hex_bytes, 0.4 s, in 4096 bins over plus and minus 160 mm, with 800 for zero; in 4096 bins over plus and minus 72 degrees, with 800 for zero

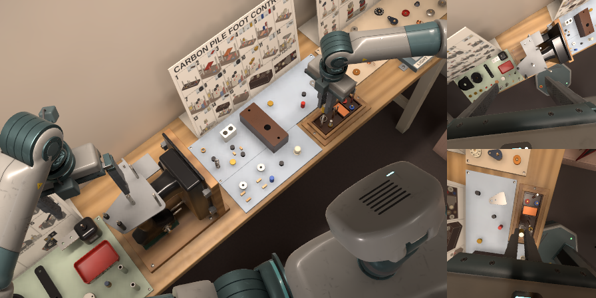R 189 1184 703, 0 100 0, 66 0 -75, 14. L -338 861 321, 0 100 0, 94 0 33, 128. Base. Camera 1260, -8 90 44, 100 9 0

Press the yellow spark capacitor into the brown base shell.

8028028AE80380080AFFF800800800800800800000800800800
